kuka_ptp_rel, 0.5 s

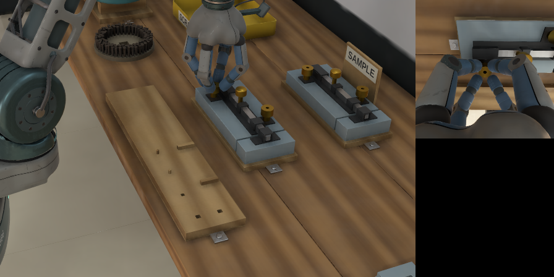R joints -23 -14 29 87 0 64 157, 558 321 61, 0 0 -100, -51 -86 0, 21, tips 0 -20 157, 20 0 157, 0 20 156, -19 0 157. Torso joints 508. Base. Camera 335 -836 730, 15 81 -57, 99 -16 3

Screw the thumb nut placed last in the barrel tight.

PTP_REL {A1 2.58, A2 -3.61, A3 0.06, A4 -0.98, A5 0.18, A6 0.86, A7 -22.54}
GRIP(25.5)
SET_thumb({thumb_x 0.0, thumb_y -0.9, thumb_z 0.2})
SET_middle({middle_x 0.0, middle_y 1.0, middle_z 0.5})
SET_ring({ring_x -1.0, ring_y 0.0, ring_z 0.1})
